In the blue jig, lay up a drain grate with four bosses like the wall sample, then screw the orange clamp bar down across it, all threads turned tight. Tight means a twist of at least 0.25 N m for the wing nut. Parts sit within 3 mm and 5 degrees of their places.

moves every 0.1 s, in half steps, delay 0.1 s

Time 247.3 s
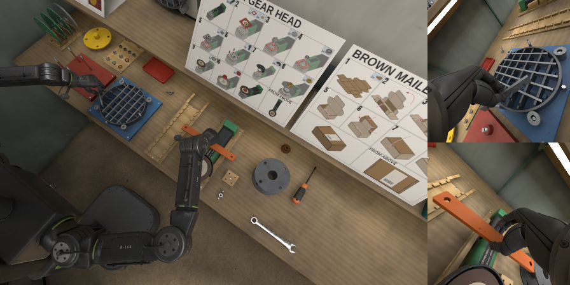C570 R497720333501600499557500582023t511522604i519557605m505558605r491536547l482535543e475677238 L374724391501600501409502458000t512466604i520456606m505455605r492464547l482465543e279675363

R391486556 L504518513499544494500
R378488562t504526490i499486495e487478569 L506518513499546494500
R374490563e481474578 L508516512500546492500
R371496565e475474585 L508516512500546492500
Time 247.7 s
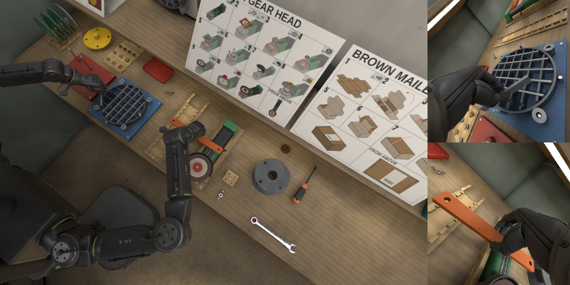C570 R482719341501600499557500582023t511522604i519557605m505558605r491536547l482535543e473675246 L375727393504600499402504479000t512466604i520456606m505455605r492464547l482465543e281678364

R371500565 L508516512500548492500
R371504565500500500500 L508518512500548492500
R374508563 L508518512500548492500
R374510563e454492599 L508518512500546492500
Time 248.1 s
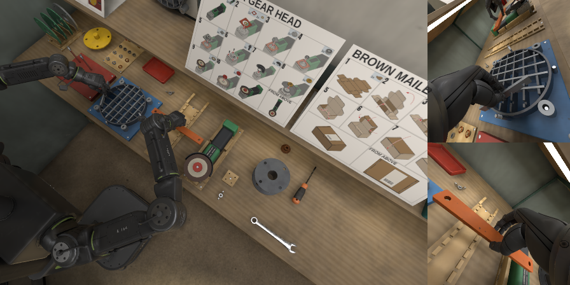C570 R462719352501600499557500582023t512522604i520557605m505558605r491536547l482535543e469671259 L377730395508600497400508505000t512466604i520456606m505455605r492464547l482465543e284682366

R378510560e444480597 L508518512499546494500
R392508552e443472585 L508516510499546494500
R412504542e448476569 L509514508499542494500
R444500526 L507508503501530494500
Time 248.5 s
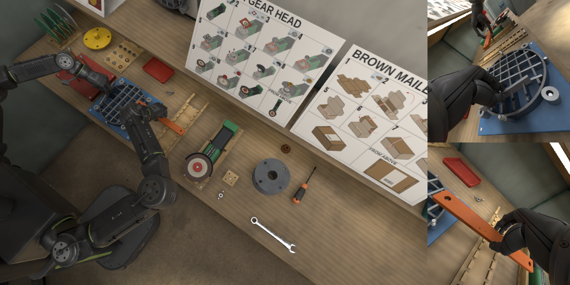C570 R443722362501600499557501582023t512522604i520557605m505558605r491536547l482535543e462668274 L378733397510599494405512530000t512466604i520456606m505455605r492464547l482465543e291686369

R471498511 L504504501
R489496502
L501498496500502500500
hold
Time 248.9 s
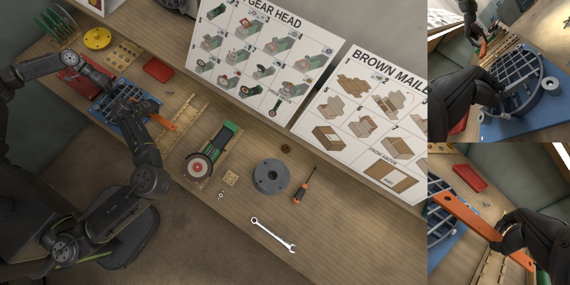C570 R436722366501600499557500582023t512522604i520557605m505558605r491536547l482535543e457667279 L379735398512599493410514542000t512466604i520456606m505455605r492464547l482465543e295688370

hold
hold
hold
R501494494
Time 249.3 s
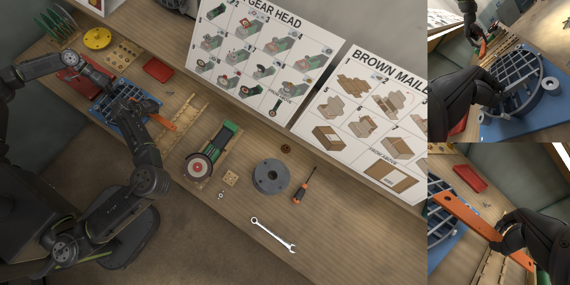C570 R436722366501600499557500582023t512522604i520557605m505558605r491536547l482535543e457667280 L380735398512599492410514542000t512466604i520456606m505455605r492464547l482465543e295688370

R503494493 L500496498
hold
hold
hold
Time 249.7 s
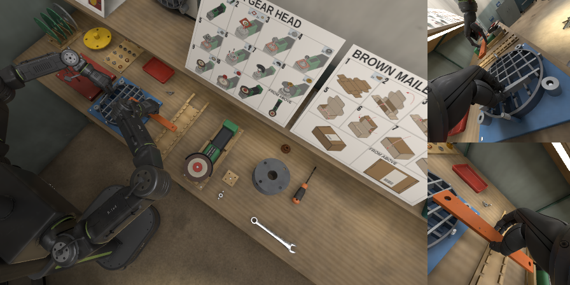C570 R436722365501600499557500582023t512522604i520557605m505558605r491536547l482535543e458667279 L380735398512599492410514542000t512466604i520456606m505455605r492464547l482465543e295688370

hold
L501498494502510502500
L503500494504516503500
L503500494504516503500
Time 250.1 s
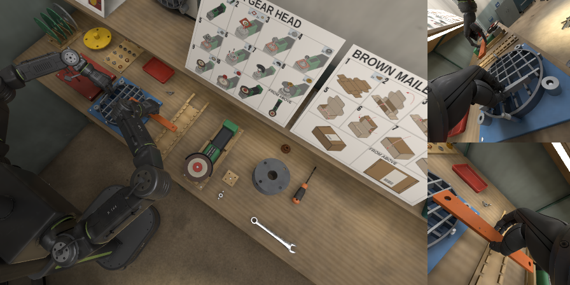C570 R436722365501600499557500582023t512522604i520557605m505558605r491536547l482535543e458667279 L380735398511599492411514544000t512466604i520456606m505455605r492464547l482465543e295688370

hold
hold
L499496496500502500500
hold
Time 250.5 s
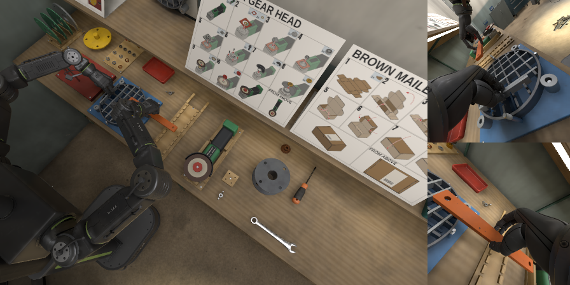C570 R436722365501600499557500582023t512522604i520557605m505558605r491536547l482535543e458667279 L380735398510599493414512549000t512466604i520456606m505455605r492464547l482465543e298688370

hold
L500504498
L500512500498500500500
L496516501
L493514503
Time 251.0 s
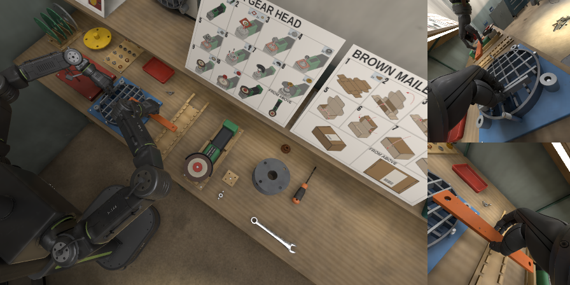C570 R436722365501600499557500582023t512522604i520557605m505558605r491536547l482535543e458667279 L380736398510599492414513550000t512466604i520456606m505455605r492464547l482465543e298689371

L493510503
L494508501t508465478m499520486e502500500
L496510499e504500501
L498512498
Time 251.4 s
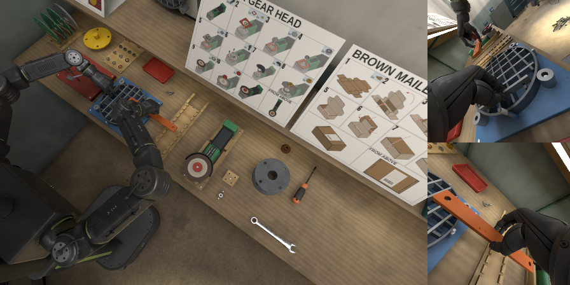C570 R436722365501600499557500582023t512522604i520557605m505558605r491536547l482535543e458667279 L379738399510599492414513549000t512466604i520456606m505455605r492464547l482465543e298690371

L501514496
L501516496
Ri498485495m500487494
hold
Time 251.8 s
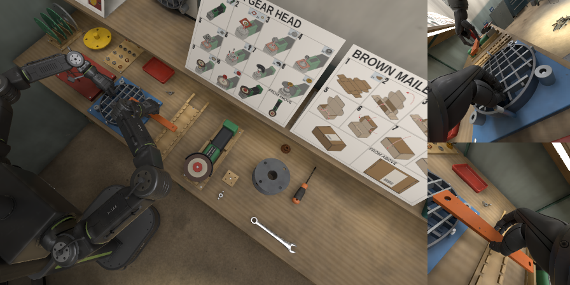C570 R436722365501600499557500582023t512522604i520557605m505558605r491536547l482535543e458667279 L379741399510599491414513549000t512467604i520456606m505455605r492464547l482465543e298690371

hold
hold
Lt504480491i497511495m499511494
Lt499500500i500501500m500501500
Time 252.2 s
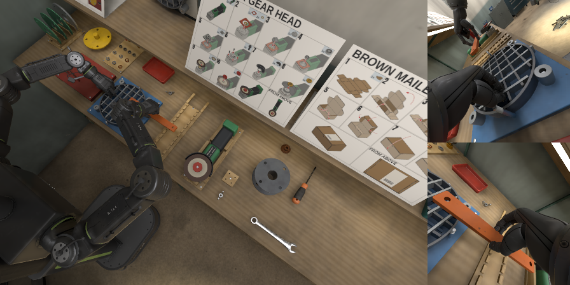C570 R436722365501600499557500582022t512522604i519557605m506557605r491536547l482535543e458667279 L379741399510599492414513549000t512467604i520456606m505455605r492464547l482465543e298691371

Lt500501500i500499500m500499500
Lt502501500i501498500m502498500
L498502500t501501499i500498499m501498499
R498496498500500498500 Lt501502499i500497500m501497500
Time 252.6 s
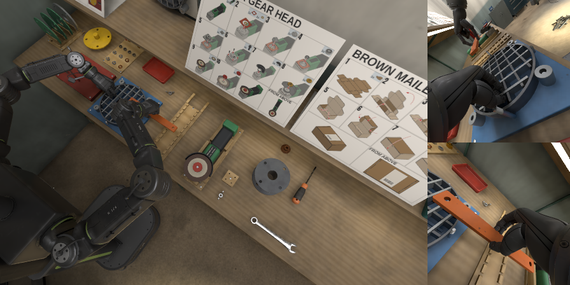C570 R436722365501600499557500582022t512522604i519557605m506557605r491536547l482535543e458667279 L379741398510599492414512550003t511469605i520455606m504454605r492464547l482465543e298691371

Lt501506499i500493500m500493500r500501503l500501503
Lt501506500
Lt501506500m500495501r500501506l501502505
Lm501495502r500500504l500500503
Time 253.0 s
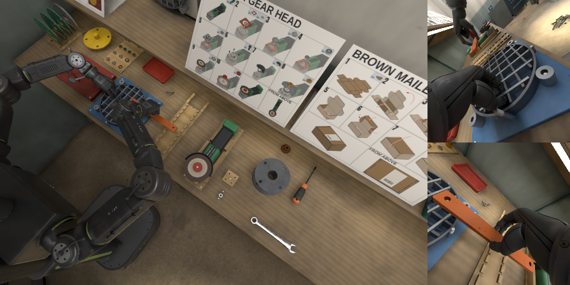C570 R437722365501600499557500582022t512522604i519557605m506557605r491536547l482535543e458667279 L380741398509599493414512550010t512472604i520448605m505450604r492465549l482466545e299690371

Lt501506501m501494502r500500502l500500502
L491500502t501507501r500500502l500500501
Lm500494502l500500501
L491500502t500508501l500500501
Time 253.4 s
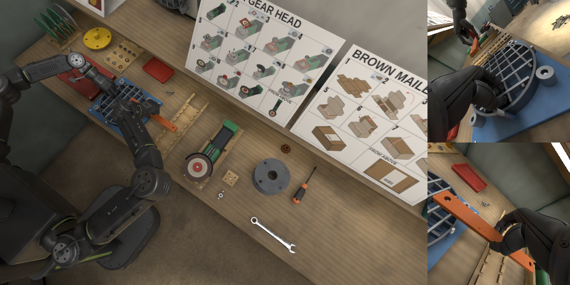C570 R437722365502600499557500582022t512522604i519557605m506557605r491536547l482535543e458667279 L380741398509599493414512550012t513472604i520447605m506447605r492465553l482466548e299690371

L491498502r500500501
Lt499509501m500496501
R482496507 L491488502498498498500
R459500521 L491472502t499509501r500501501
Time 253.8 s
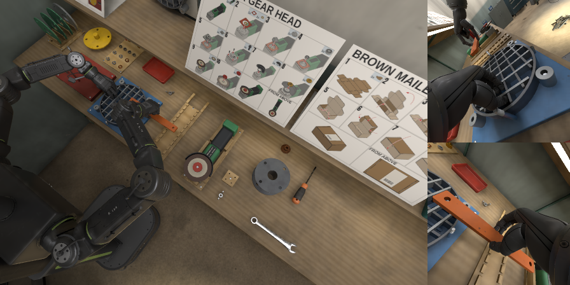C570 R437722365502600499557500582022t512522604i519557605m506557605r491536547l482535543e458667279 L380741398509599492414512550014t514472604i520447605m505445606r492466555l482466549e299690371

R428504537e451492556 L491448504t499509501m500499500
R403506550e427484571 L491428504m500502500l501501501
R385508557e411488581 L477424514500492500500t498506500m500504499
R378508560e402502585 L452434529500480502500t498500500m500504499
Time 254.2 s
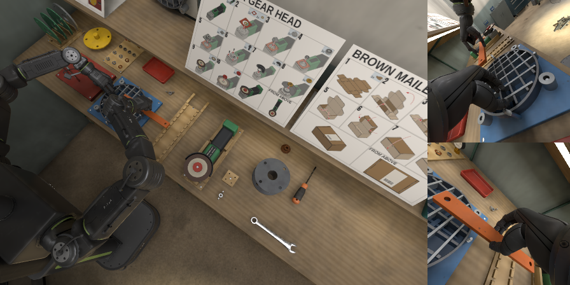C570 R425724371502600499557500582022t512522604i519557605m506557605r491536547l482535543e452666286 L378733399510599492414513549022t513480605i520447605m505444606r492466556l482467550e297688370

R376508562 L426448545501468504500t499495500
R376508562e401544581 L409462558501460504500t500494500
R385508555e411558568 L402474563503456505500t501495500
R403508546e420560558 L400480566503454505500
